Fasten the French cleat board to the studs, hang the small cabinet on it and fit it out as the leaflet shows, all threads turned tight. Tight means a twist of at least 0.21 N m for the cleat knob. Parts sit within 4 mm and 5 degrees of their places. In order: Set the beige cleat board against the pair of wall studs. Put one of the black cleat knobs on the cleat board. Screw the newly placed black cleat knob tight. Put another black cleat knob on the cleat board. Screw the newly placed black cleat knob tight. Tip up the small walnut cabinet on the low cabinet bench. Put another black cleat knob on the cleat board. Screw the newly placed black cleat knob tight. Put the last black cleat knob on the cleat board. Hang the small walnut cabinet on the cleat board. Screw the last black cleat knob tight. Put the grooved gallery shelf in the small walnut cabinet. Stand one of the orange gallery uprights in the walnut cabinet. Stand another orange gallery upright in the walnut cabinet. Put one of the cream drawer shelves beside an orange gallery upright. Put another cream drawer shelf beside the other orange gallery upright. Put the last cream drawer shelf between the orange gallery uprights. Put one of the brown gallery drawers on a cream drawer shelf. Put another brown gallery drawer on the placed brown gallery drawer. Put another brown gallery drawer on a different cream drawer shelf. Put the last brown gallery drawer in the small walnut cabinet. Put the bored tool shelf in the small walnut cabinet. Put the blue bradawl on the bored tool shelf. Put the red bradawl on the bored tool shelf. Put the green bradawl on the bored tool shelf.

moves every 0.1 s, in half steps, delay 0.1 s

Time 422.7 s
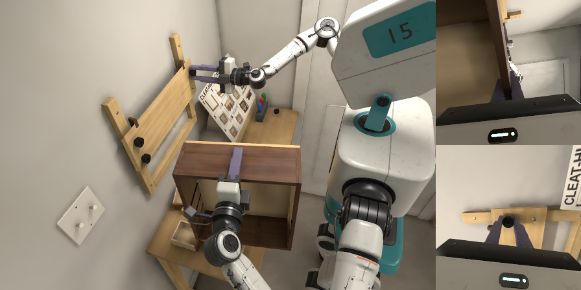C545 R451640494406499534493598483031e581616500 L493635376518500598500400500012e527672264

R502500499409500534500
R502500499401500537500
R502500499398498536500
R502500499399498538500
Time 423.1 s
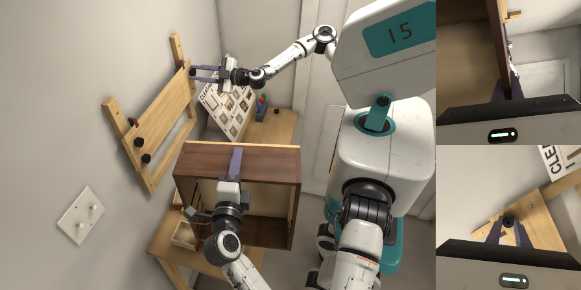C545 R451640494406500535475569432031e581627505 L493635376518501598500400501012e527672264

R502500499399500538500
R502500499398500536500
R502500499398500536500e497550507
R502500499399500538500
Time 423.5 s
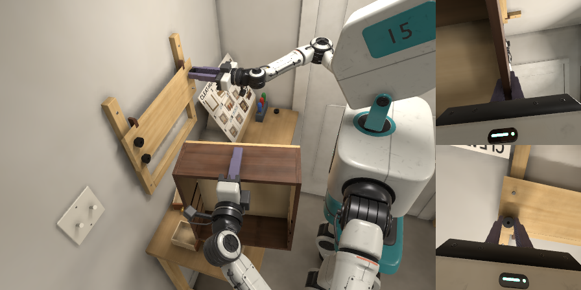C545 R451640494406500534466494406031e581640508 L493635376518501598500400501012e527672264

R502500499399500538500
R503500501399500538500e496544500
R503500501399498538500
R503500501399498538500
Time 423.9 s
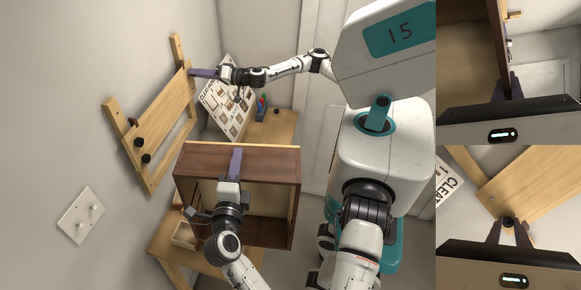C545 R451640494406500535478423440031e579650508 L493635376518500598500400501012e527672264

R503500501398500536500
R502500499398500536500
R502500499399500538500
R503500501401500537500
